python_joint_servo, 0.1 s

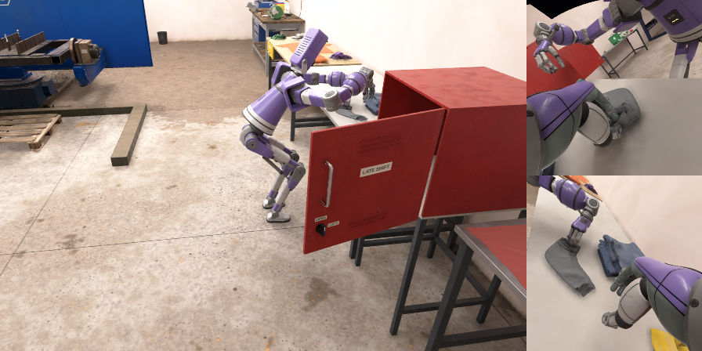R joints 146 73 -86 106 113 -69 -14, 510 -245 993, 6 7 -100, 64 76 9, 42, tips 15 18 125, 21 75 125, 4 75 126, -12 76 122. L joints 108 40 -68 72 129 -91 -85, 523 126 819, -13 -28 -95, 42 85 -31, 7, tips 16 -40 120, 20 -61 123, 4 -64 124, -12 -63 121. Torso joints 260. Base. Camera -467 -2408 1742, 13 86 -50, 99 -15 0
right.servo_j([2.550, 1.266, -1.495, 1.845, 1.967, -1.208, -0.245])
right.gripper.move(0.042)
right.move_thumb(0.015, 0.018, 0.125)
right.move_index(0.021, 0.075, 0.125)
right.move_middle(0.004, 0.075, 0.126)
right.move_ring(-0.012, 0.076, 0.122)
left.servo_j([1.880, 0.706, -1.184, 1.259, 2.246, -1.587, -1.491])
left.gripper.move(0.007)
left.move_thumb(0.016, -0.040, 0.120)
left.move_index(0.020, -0.061, 0.123)
left.move_middle(0.004, -0.064, 0.124)
left.move_ring(-0.012, -0.063, 0.121)
torso.move(0.260)
base.move(0.000, 0.000, 0.000)

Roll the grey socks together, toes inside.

right.move_ring(-0.012, 0.075, 0.122)
left.servo_j([1.860, 0.700, -1.169, 1.235, 2.277, -1.598, -1.509])
left.gripper.move(0.001)
left.move_thumb(0.016, -0.044, 0.120)
left.move_index(0.020, -0.058, 0.123)
left.move_middle(0.004, -0.062, 0.124)
left.move_ring(-0.012, -0.061, 0.121)
